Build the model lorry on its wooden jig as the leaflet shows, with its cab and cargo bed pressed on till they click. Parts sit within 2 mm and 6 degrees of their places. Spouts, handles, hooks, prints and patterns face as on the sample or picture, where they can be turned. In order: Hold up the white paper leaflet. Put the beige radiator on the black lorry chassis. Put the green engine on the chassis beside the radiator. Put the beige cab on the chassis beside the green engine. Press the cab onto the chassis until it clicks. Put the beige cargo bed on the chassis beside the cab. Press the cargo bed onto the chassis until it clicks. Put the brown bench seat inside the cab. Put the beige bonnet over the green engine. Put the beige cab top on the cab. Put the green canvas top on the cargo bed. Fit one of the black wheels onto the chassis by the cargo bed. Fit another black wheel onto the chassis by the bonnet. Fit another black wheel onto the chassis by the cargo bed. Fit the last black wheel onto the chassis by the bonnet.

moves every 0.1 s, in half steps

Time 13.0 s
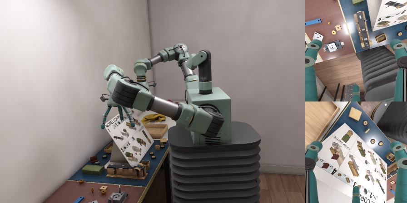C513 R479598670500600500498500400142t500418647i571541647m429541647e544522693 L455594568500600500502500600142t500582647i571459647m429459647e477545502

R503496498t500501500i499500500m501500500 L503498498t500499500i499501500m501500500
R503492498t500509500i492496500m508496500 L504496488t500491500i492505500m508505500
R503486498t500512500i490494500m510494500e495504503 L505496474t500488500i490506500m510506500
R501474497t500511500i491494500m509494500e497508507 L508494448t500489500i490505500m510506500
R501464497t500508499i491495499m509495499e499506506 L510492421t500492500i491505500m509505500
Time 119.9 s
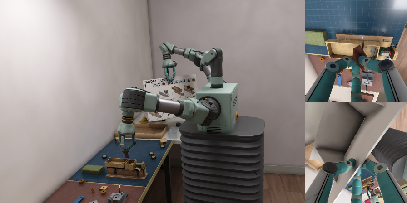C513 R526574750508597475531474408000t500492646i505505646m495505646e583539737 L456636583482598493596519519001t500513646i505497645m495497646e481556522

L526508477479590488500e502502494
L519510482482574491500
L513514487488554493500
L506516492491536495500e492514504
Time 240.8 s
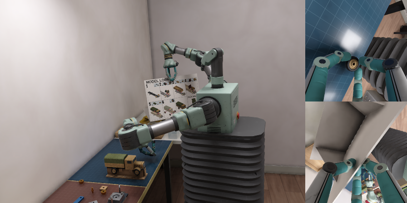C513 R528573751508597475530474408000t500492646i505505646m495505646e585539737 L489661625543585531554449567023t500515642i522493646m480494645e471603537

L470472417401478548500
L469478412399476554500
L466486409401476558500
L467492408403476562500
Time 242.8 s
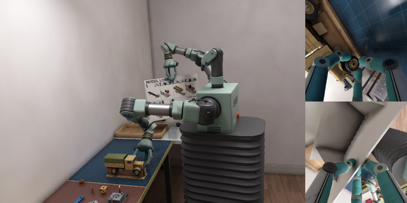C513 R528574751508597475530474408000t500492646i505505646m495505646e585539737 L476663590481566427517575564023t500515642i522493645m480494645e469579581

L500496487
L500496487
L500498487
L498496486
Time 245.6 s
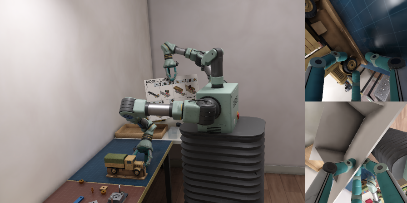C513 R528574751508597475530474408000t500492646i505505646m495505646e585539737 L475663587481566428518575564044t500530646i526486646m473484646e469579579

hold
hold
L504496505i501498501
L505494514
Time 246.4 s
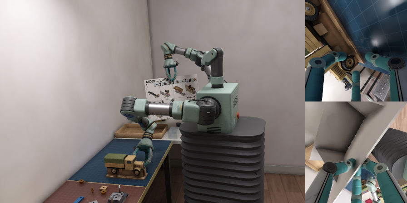C513 R528574751508597475530474408000t500492646i505505646m495505646e585539737 L476662591481565427517576563045t500530646i527484647m473484646e470579582

hold
hold
hold
hold
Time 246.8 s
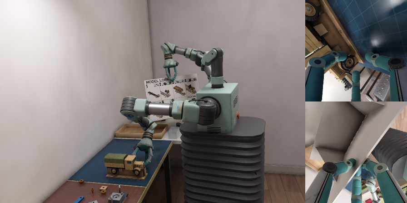C513 R528573751508597475530474408000t500492646i505505646m495505646e585539737 L476662591481566427517576563045t500530646i527485646m473484646e470579583

L502496497t500496500i497501500m503502500
L501496496
Lt500496500i497502500m503502500
Lt500496500i497502500m504502500
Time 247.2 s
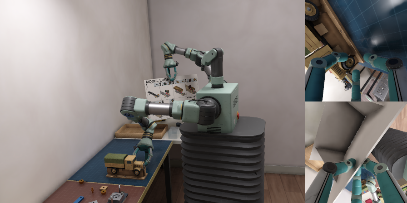C513 R528573751508597475530474408000t500492646i505505646m495505646e585539737 L476662591481566427517576563038t500526646i524486646m476486646e470578583

L501496496t500496500i497502500
Lt500496500i497502500m504502500
L501496496t500496500i497502500m504502500
Lt500496500i497502500
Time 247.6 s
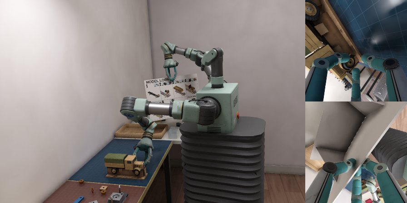C513 R528573751508597475530474408000t500492646i505505646m495505646e585539737 L476662591481566427517576563028t500521646i520489646m481489646e470578582

Lt500496500i497502500m504502500
L501498496t500496500i497502500m504502500
Lt500496500i497502500m504502500
Lt500496500i497502500m504502500
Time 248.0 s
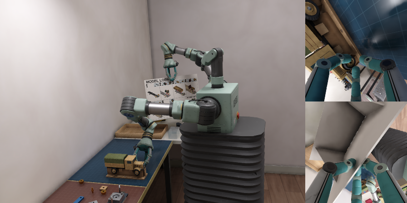C513 R528573751508597475530474408000t500492646i505505646m495505646e585539737 L476662591481566427517576563019t500516646i517491646m485491646e470578582

L501496496t500496500i497502500m504503500
L502496494t500496500i497502500m504503500
L502496491t500496500i496502500m504503500
L501498488t500496500m504502500e497506490
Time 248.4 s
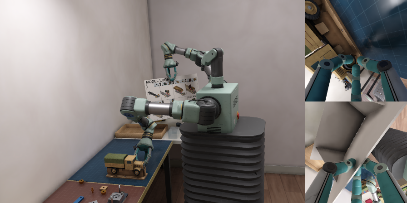C513 R528574751508597475530474408000t500492646i505505646m495505646e585539737 L476661590481566427517576563009t500511646i513493646m489494647e470578582

L498498483t500496500i496502500m504502500
L496498479t500496500i496502500m504502500
L495498476t500496500i496502500m504503500
L495496476t500496500i496502500m504503500
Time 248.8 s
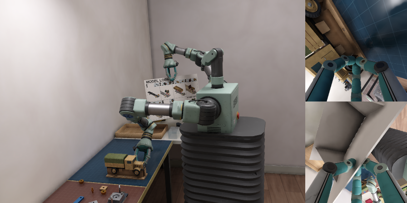C513 R528574751508597475530474408000t500492646i505505646m495505646e585539737 L475661588481566427517575563001t500507647i509496646m493497647e469578579

L496496475i496501501m504502500
L496496472i496501500m501500499
L496498469t500497498i497500500m503499499
L494500465499500502500t500493496i496500498m507501497
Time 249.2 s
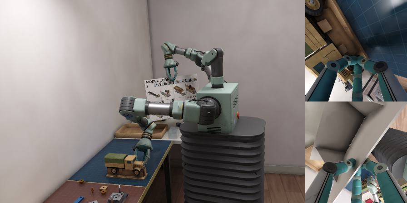C513 R529574752508597475529474408000t500492646i505505646m495505646e585539737 L474661587480566428517575564000t500510649i507500646m493501646e469577577

L493500462t500492496
L491500458i496497499m507498498
Lt500491496m506496499
L492504464t500491496i496494500
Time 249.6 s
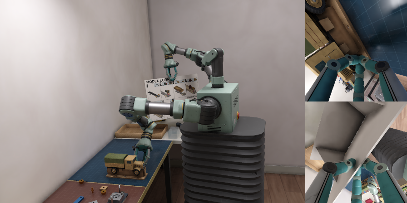C513 R529574752508597475529474408000t500492646i505505646m495505646e585539737 L474660586480566428517575564003t500512649i507504644m492505645e468576575

L496506475i497493500
L500508487497498500500m506493500
L503510500t500491496m506492500
L506508509
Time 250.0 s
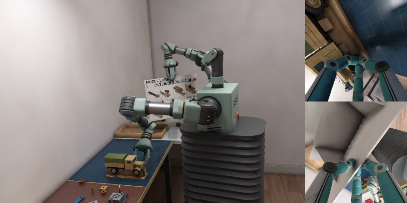C513 R528573751508597475530474408000t500492646i505505646m495505646e585539737 L474660586480566428517575564001t500511649i507501644m493502645e469577576

L508502516t500492496m505494499
L510494523i497496500
L511480531t500495497
L512472537
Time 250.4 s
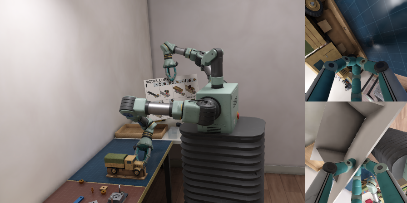C513 R528573750508597475530474408000t500492646i505505646m495505646e585539737 L475660590480566427517576563000t500508647i507496645m493497646e469577580

L511474528m504500498
L506484515
Li497501499
hold
